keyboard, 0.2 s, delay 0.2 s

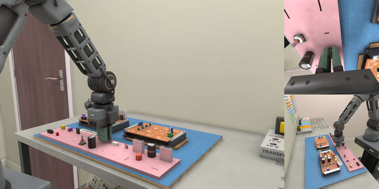R -131 266 720, 0 100 0, 60 0 80, 8. Base. Camera 306, 0 17 99, 100 1 0

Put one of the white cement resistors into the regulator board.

> d18 r11 w3 x8
